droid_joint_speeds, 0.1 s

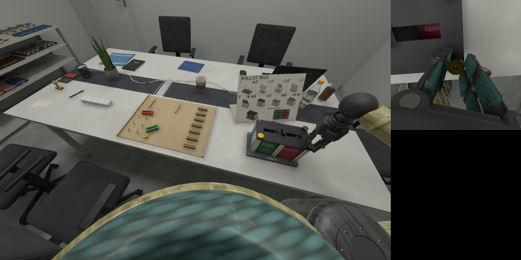R joints 103 120 80 132 -94 -96 -116, 327 -625 176, 0 0 -100, -79 -62 0, 25. Torso joints 624. Base. Head -15 51. Camera 123 -21 716, 61 -16 -78, -26 -97 0

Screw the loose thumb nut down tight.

[0.00, 0.00, 0.00, 0.00, -0.01, 0.00, 1.96, 1.00, 0.000, 0.000, 0.000, 0.00, 0.00, 0.00]
